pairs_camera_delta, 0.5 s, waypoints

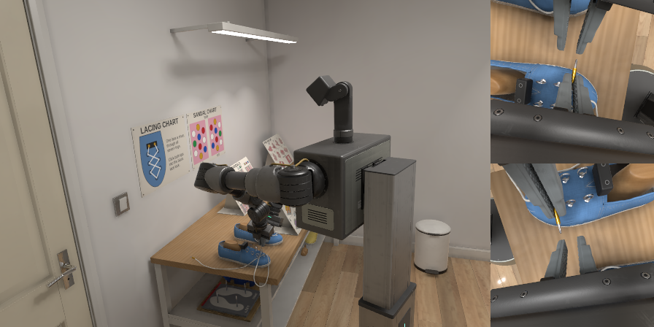R 93 357 1675, -29 95 -8, -87 -23 43, 17. L 76 364 1618, 9 78 62, 86 25 -44, 5. Base. Camera 852, -7 -96 -25

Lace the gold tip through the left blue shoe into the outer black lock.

R: position x=-118 y=-17 z=-7 rotation rx=-10.1 ry=-11.1 rz=-8.6 | L: position x=-8 y=-35 z=-19 rotation rx=+0.0 ry=+0.2 rz=-1.0 grip=-5
